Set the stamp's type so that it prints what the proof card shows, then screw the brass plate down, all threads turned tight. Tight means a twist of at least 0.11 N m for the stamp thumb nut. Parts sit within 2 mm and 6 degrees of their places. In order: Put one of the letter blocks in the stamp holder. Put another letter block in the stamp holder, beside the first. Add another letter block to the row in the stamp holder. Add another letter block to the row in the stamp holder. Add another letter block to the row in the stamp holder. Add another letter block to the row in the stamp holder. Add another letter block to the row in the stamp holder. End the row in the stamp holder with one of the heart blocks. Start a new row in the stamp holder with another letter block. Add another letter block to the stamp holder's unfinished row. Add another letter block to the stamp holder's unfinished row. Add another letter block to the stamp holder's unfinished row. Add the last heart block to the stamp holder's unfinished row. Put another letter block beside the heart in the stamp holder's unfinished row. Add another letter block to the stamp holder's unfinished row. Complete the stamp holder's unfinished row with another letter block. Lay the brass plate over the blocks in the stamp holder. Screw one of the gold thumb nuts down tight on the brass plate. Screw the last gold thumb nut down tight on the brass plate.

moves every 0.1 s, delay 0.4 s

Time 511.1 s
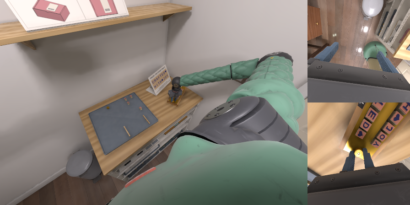C550 R547686417500600500599500516024e643566366 L328627247500600500579500562110e340567121 E462549

R501499499500526500500
R501499499500522500504
R501499499500520500500
R501499499500520500500
R501499499500519500500
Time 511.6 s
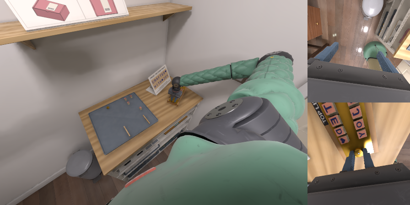C550 R547686416500600500580500440024e643565366 L328627247500600500579500562110e340567121 E462549

R501499499500517500500
R501499499500515500500
R501499499500511500500
hold
hold
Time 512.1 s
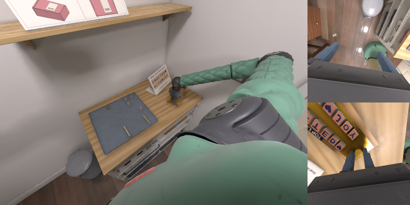C550 R547686416500600500553500415024e643565366 L328627247500600500579500562110e340567121 E462549

R500499499500501500500
R500498499500503500500
R500498499500507500500
R500498499500511500500
R500498499500514500500
